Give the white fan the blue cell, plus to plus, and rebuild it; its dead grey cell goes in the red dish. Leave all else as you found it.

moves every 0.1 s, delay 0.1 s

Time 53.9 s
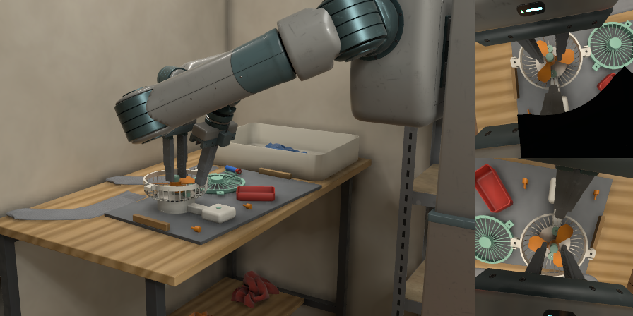C514 R462619657500600500439500421037e536537696 L478618644474594520561500579000e457556556

R500500501500500500463
R500499500 L501516500
hold
hold
hold
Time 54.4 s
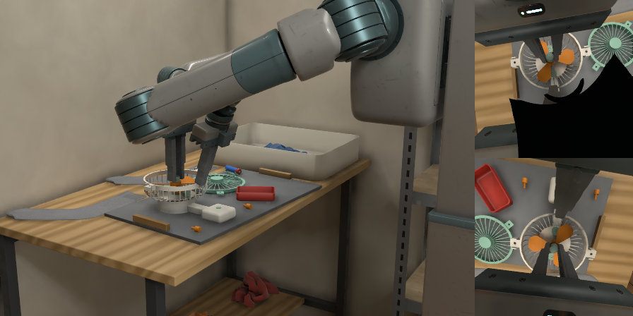C514 R461620657500600500439500420021e536537696 L478618644473594520561500579000e457556556

R500499501
R500498501
R500494501
R500490501
R500485501
R500480501
R501484501
R500489501
R500492501
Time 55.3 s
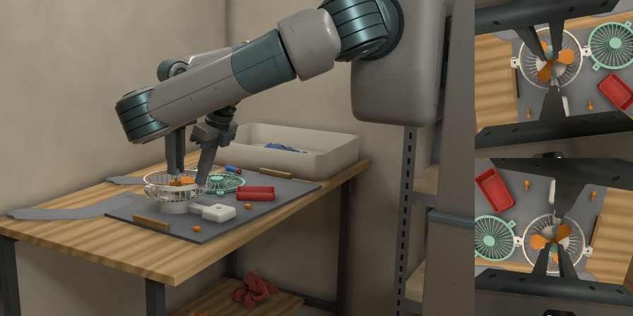C514 R462614657499600500439500420021e536534697 L478618644473594520561500579000e457556556

hold
hold
hold
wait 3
R499500503
hold
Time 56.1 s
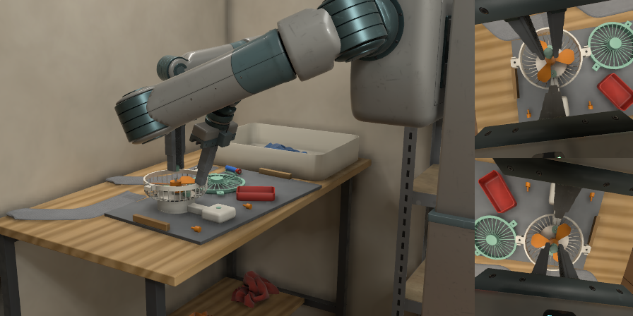C514 R461612657500600500439500421021e536533697 L478618644473594520561500579000e457556556

hold
hold
hold
R499495509
R499491520
R498491539
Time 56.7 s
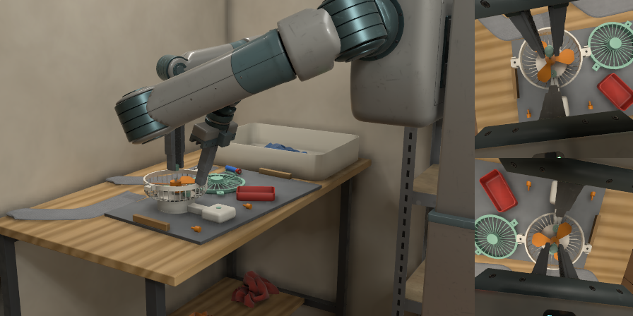C514 R461612659500600500439500420021e536533697 L478618644474594520561500579000e457556556

R498496554e511493517
R497501565 Le501503500
R497507567
R498524555
R499542538
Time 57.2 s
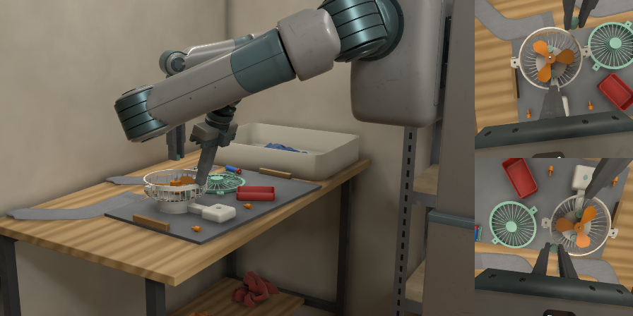C514 R460611682500600500439500421021e541530704 L478618644473594520561500579000e457555556

R499555520
R499557509
R499548503
R500537501
R500526500
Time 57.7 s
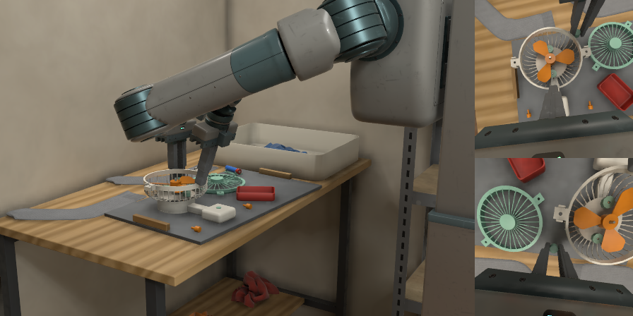C514 R460632690500600500439500421021e541542700 L478618644474594520561500579000e457555556

R500519500
R501511500
R501506501
hold
hold
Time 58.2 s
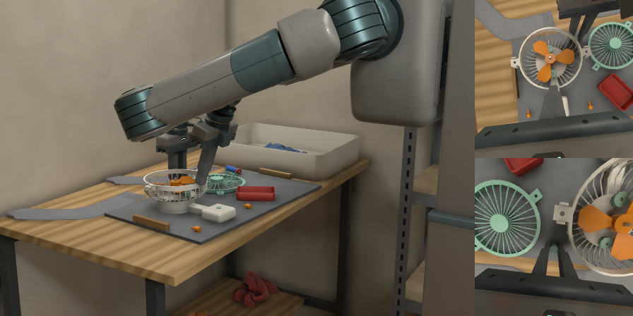C514 R460638690500600500439500421021e541546698 L478618644473594520561500579000e457555556

hold
R500500500500500500515
Re497497498
hold
hold
R501499501
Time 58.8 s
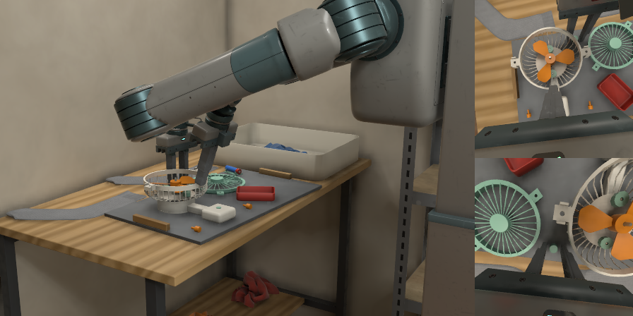C514 R460638690500600500439500420036e541546698 L478618644473594520561500580000e457555556

R500490501
R500478501
R500461501
R500448500
R501441495
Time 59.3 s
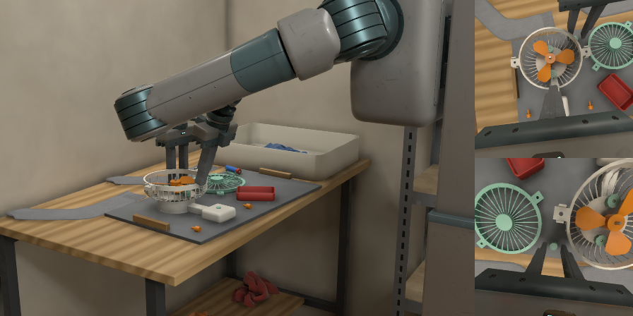C514 R460632690499600500439500421036e541542700 L478618644474594520561500579000e457555556

R501442488499500499503e499467510
R502457471
R503474454
R504490441
R503498437500500500503
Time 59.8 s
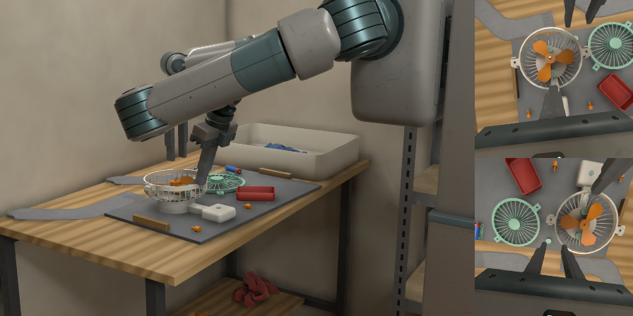C514 R460611681500600500439500421039e541531704 L478618644473594520561500580000e457555556

R503506443
R502514453
R502521471e491510485
R501524486e496512490
R501523497e497511493
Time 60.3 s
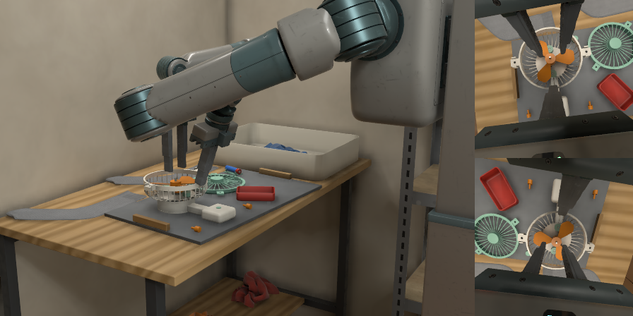C514 R461614659500600500439500421042e536534697 L478618645474594520561500579000e457555556

R500520500
R500513501
hold
hold
hold
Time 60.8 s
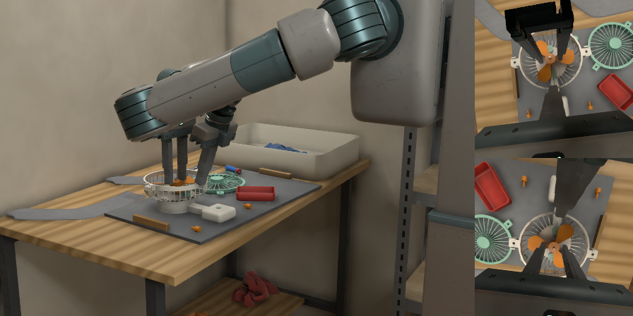C514 R461621658500600500439500421042e536537695 L478618645474594520561500579000e457555556

R500500501500500500460
R500500501500500500460
R500500501500500500470
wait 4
R500496501
R500492501
R500487501
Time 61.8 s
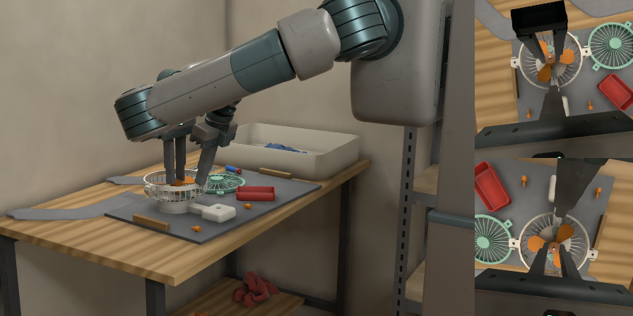C514 R461621658500600500439500421029e536537695 L478618645474594520561500579000e457555556

R500482501
R500479500
R500479500
R500475501
R500475501
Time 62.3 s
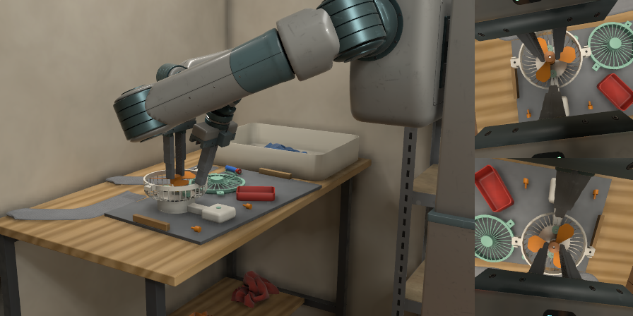C514 R461617658500600500439500421029e536535696 L478618645474594520561500579000e457555556

R500477501
R501484501
R502500501
hold
hold
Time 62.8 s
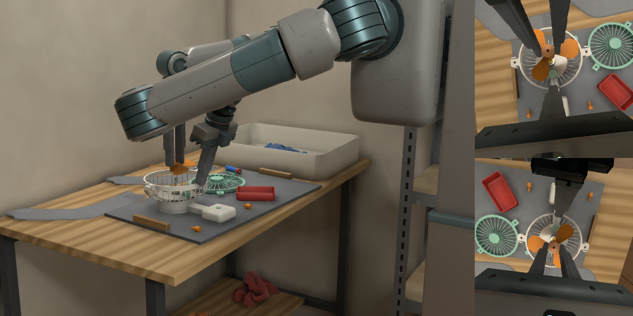C514 R461609658499600500439500420029e536531697 L478618645473594520561500579000e457555556

hold
hold
hold
R503496507500505500500 L501508500
R508492515500512500500 L502501499498500498510
R516492530500525500500 L505495497499500499500
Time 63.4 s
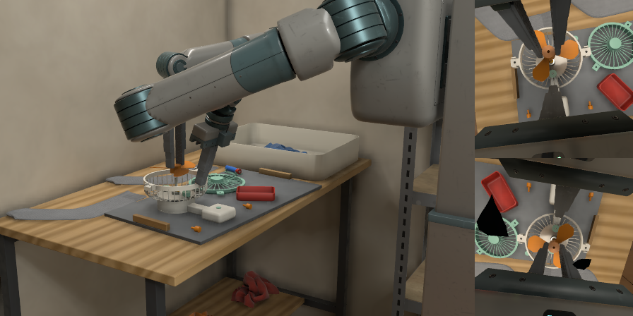C514 R461610658500600500438500421029e536531698 L478618645474594520561500579000e457555556

R524494543499535500500e525497532 L511491493500500501540
R530497552499543500500 L521492485502500503500
R532497555500546500500 L530499479504500505531
R532499556500547499500 L532511477506500507500
R531500556500548499500 L528522479507500509519
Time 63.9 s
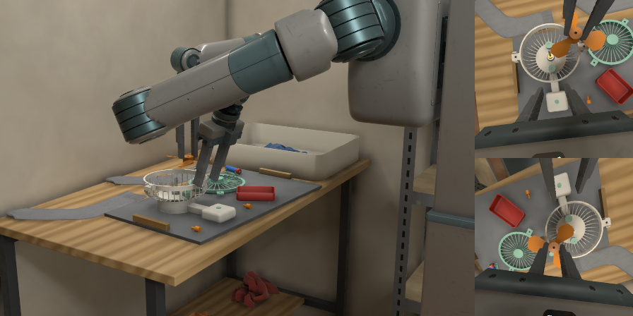C514 R472608678499600500406499467029e551530714 L485617640471593522561500579070e458559554

R531500557500548499500 L517530486507500509500e512525491
R531501556500548500500 L509535494506500508500
R528505551500548500500e533502522 L503533498504500506500
R524511543500548500500 L501530499
R516521530500548499500 L500524499
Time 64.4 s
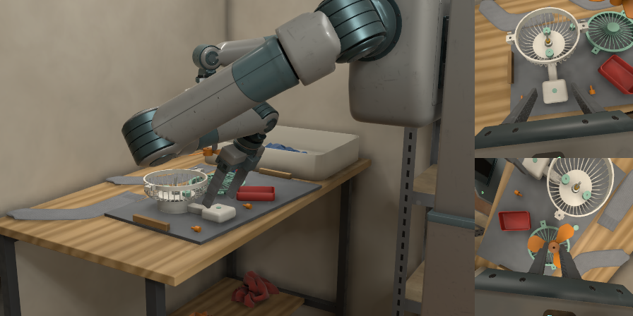C514 R483608700500600500405500530029e565531724 L491628635461587529560500580088e462567551

R510530518501547499500 L500521499501500500503
R505535508501543499500 L500513499
R502533502501538500500
R501528500501529501500
R501523499500519501500
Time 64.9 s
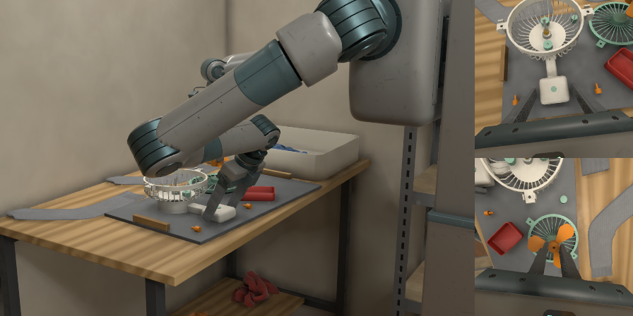C514 R487620708501600500443500582029e569539725 L490636635460587530560500580091e465571549

R501518499500511501500
R501515499
R501509499
Re496500498
hold
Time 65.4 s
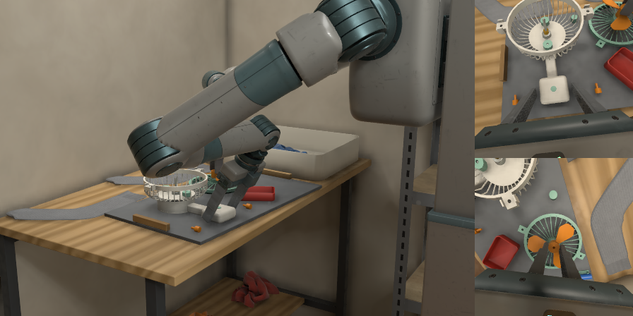C514 R488629708500600500459500591029e570544724 L491636635460587530560500580091e465571549

hold
hold
hold
R501500499500500500515 L501500499500500501460
L501500499500500501460
L501499499500501500460
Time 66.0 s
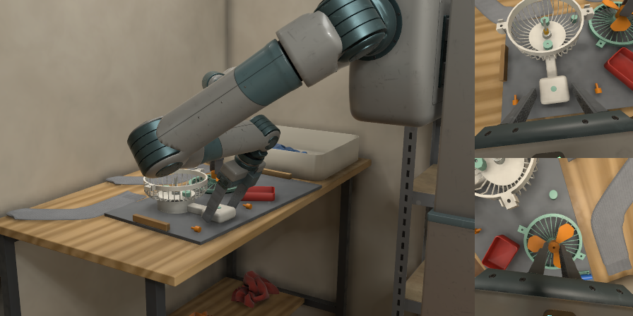C514 R488629708500600500459500591043e570543724 L491636635460586530560500580071e465571549

R500499499 L501499499500500500490
R500494499500504500500 L501499500500500500490
R500486499500512500500 L501499500500500500490
R500474499500525500500
R500461499500538500500
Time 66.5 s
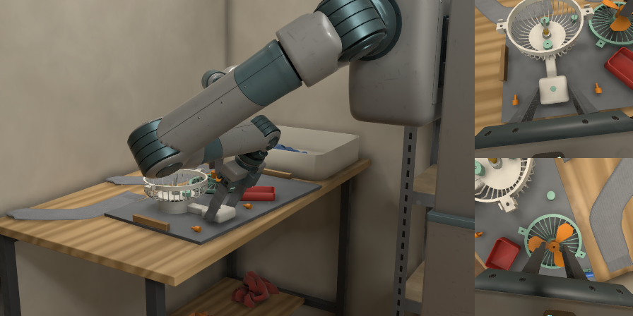C514 R487625708500600500471500596044e570542724 L491636635460586530561500580072e465571549

R497456494500548500500
R491460485500554500500e487486497
R481471473500557500497
R470483460500558500500
R463493451500558500500
